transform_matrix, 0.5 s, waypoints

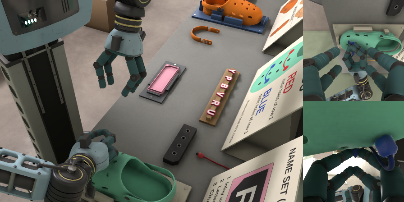R 407 -54 109, -54 71 -45, -75 -65 -12, 6, tips 18 -8 129, 19 14 131, -19 4 130, -19 -5 130. L 381 24 228, 14 -38 -91, 94 35 0, 45, tips 19 30 131, 19 -31 131, -19 -30 131, -19 30 131. Base. Camera 854 -295 718, -53 48 -69, 67 74 0
right matrix: 0.382 -0.747 -0.544 0.407 -0.274 -0.653 0.706 -0.054 -0.883 -0.121 -0.454 0.109; gripper: 0.006; thumb: 0.018 -0.008 0.129; index: 0.019 0.014 0.131; middle: -0.019 0.004 0.130; ring: -0.019 -0.005 0.130
left matrix: -0.324 0.935 0.143 0.381 0.855 0.354 -0.379 0.024 -0.405 -0.001 -0.914 0.228; gripper: 0.045; thumb: 0.019 0.030 0.131; index: 0.019 -0.031 0.131; middle: -0.019 -0.030 0.131; ring: -0.019 0.030 0.131
base: 0.000 0.000 0.000

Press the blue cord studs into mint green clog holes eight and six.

right matrix: 0.386 -0.748 -0.540 0.413 -0.276 -0.652 0.706 -0.059 -0.880 -0.123 -0.458 0.101; gripper: 0.000; thumb: 0.018 0.012 0.118; index: 0.019 -0.022 0.109; middle: -0.019 -0.027 0.107; ring: -0.019 0.025 0.108
left matrix: -0.325 0.935 0.141 0.383 0.855 0.354 -0.379 0.024 -0.404 -0.002 -0.915 0.227; index: 0.019 -0.030 0.131; ring: -0.019 0.031 0.131
